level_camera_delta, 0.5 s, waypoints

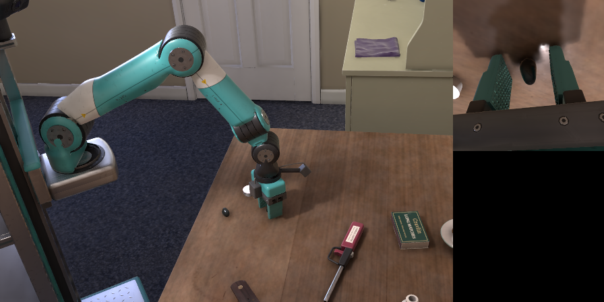R 18 895 1086, 0 100 0, 41 0 -91, 43. Camera 1659, -6 54 84, 99 11 0

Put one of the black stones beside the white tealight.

R500500500500500500457
